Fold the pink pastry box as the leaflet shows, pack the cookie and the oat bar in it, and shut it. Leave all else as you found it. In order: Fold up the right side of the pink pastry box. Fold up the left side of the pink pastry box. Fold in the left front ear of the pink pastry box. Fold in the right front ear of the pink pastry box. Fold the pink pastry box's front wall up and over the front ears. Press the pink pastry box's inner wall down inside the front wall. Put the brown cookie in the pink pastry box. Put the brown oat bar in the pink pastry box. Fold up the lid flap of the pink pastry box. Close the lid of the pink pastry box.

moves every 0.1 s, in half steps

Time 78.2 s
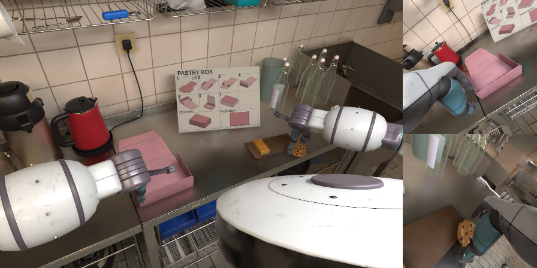C540 R615688461500600500575500566071t521496653i522620655m509554593e682615370 L454661372500600500542500409037t521471653i529413654m506413654e379591271

R504502498500516500500
R508504495502532500500
R510510495500536498500e482498523
R510516495500530498500
R506512499500518498500
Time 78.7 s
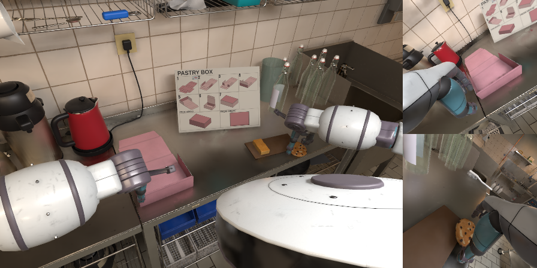C540 R616690460500600501587500549071t521496653i522620655m509554593e679615374 L454661372500600500542500409037t521471653i529413654m506413654e379591271

hold
hold
hold
R500502500
R500508500
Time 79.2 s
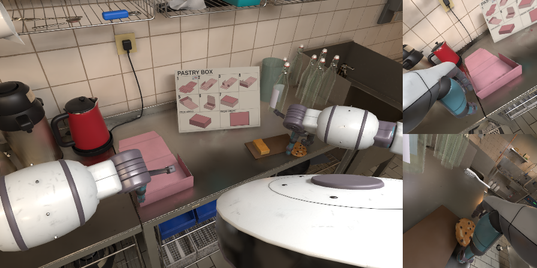C540 R617691460501600500589499546071t521496653i522620655m509554593e679615375 L454661372500600500542500409037t521471653i529413654m506413654e379591271

R500512500
R500512500
R500512500
hold
R500500500
